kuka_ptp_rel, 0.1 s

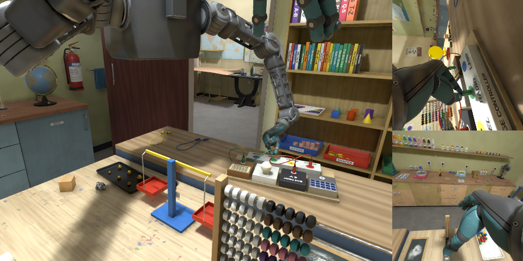R joints 59 46 -36 105 -123 82 -120, 616 -205 565, 10 44 -89, 98 -19 1, 96, tips 15 -12 123, 21 106 124, 4 106 125, -13 107 122. L joints 36 73 -102 73 -9 61 -34, 283 417 81, 55 -50 -66, 68 74 0, 0, tips 10 -37 124, 16 -52 126, 6 -45 65, -10 -43 57. Torso joints 570. Base. Camera 801 -549 539, -69 64 -33, 68 74 2

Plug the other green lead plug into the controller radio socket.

L: PTP_REL {A1 0.04, A2 0.04, A3 0.03, A4 -0.11, A5 -0.05, A6 0.15, A7 0.05}
